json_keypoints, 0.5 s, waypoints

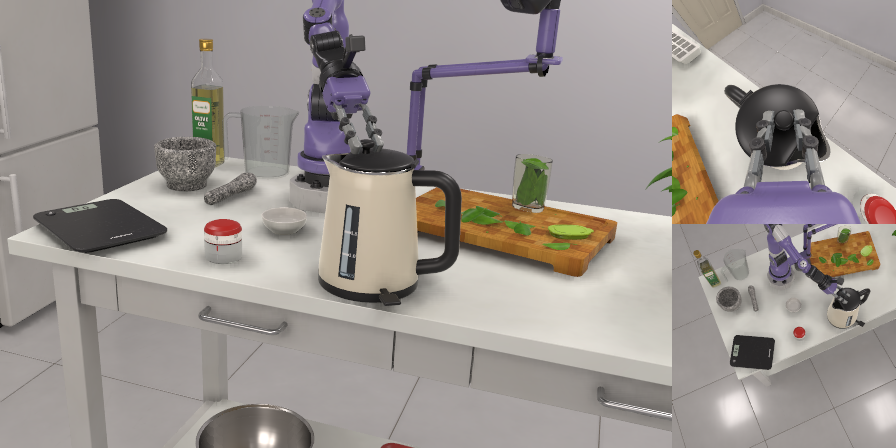R 340 186 1123, 60 54 -59, 67 -75 -1, 23. Camera 1369 505 1388, -89 -31 -35, -34 94 3
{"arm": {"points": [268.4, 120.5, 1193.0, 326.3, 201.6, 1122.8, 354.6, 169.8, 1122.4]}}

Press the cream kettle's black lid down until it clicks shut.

{"arm": {"points": [268.6, 120.6, 1194.4, 317.0, 210.6, 1122.5, 363.4, 158.6, 1122.4]}}
